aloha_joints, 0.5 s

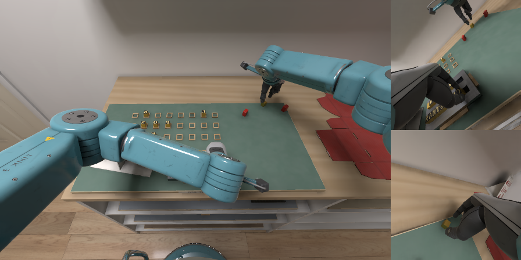R joints 91 22 -104 53 57 -73 95, 673 -291 64, 0 1 -100, 60 -80 0, 18, tips 15 24 125, 15 70 125, 6 44 74. L joints 75 1 -99 111 29 -104 108, 373 -61 46, 3 1 -100, -100 -2 -3, 5, tips 16 -33 124, 16 -60 125, 6 -44 65. Torso joints 310. Base. Head 0 52. Camera 143 0 519, 62 0 -78, 0 -100 0
[1.302, 0.024, -1.722, 1.944, 0.514, -1.823, 1.884, 0.05, 0.016, -0.033, 0.124, 0.016, -0.060, 0.125, 0.006, -0.044, 0.065, 1.594, 0.389, -1.810, 0.922, 0.996, -1.280, 1.654, 0.19, 0.015, 0.024, 0.125, 0.015, 0.070, 0.125, 0.006, 0.044, 0.074, 0.310, 0.000, 0.000, 0.000, -0.002, 0.900]

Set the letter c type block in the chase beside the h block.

[1.304, 0.018, -1.720, 1.941, 0.520, -1.831, 1.879, 0.08, 0.016, -0.031, 0.124, 0.015, -0.062, 0.126, 0.006, -0.043, 0.066, 1.540, 0.349, -1.805, 0.832, 0.979, -1.228, 1.641, 0.04, 0.015, 0.035, 0.125, 0.015, 0.062, 0.125, 0.007, 0.043, 0.074, 0.310, 0.000, 0.000, 0.000, -0.005, 0.900]
